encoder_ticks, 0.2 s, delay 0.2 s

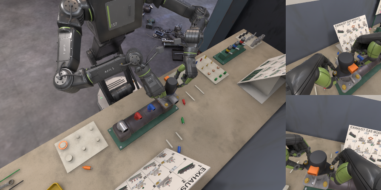R joints 63 33 -61 113 41 -80 86, 521 -43 210, 7 43 -90, 99 -17 -1, 13, tips 15 27 124, 15 66 125, 7 42 70, -10 39 62, -21 39 56. L joints 69 41 -66 107 60 -63 62, 521 59 211, -7 -43 -90, -99 17 0, 10, tips 16 -29 124, 15 -65 125, 7 -43 69, -10 -40 61, -21 -39 55. Torso joints 443. Base. Camera 769 -378 821, -40 35 -85, 58 81 6
2769,2428,1350,3329,2515,1138,3029,13,15,27,124,15,66,125,7,42,70,-10,39,62,-21,39,56,2830,2515,1295,3266,2736,1336,2757,10,16,-29,124,15,-65,125,7,-43,69,-10,-40,61,-21,-39,55,443,0,0,2048

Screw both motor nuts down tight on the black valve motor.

2770,2443,1356,3313,2562,1186,2955,12,15,27,124,15,66,125,6,42,73,-10,39,65,-21,38,58,2826,2510,1294,3295,2670,1298,2858,11,15,-28,124,15,-66,125,6,-43,74,-10,-41,65,-22,-39,59,443,0,0,2048
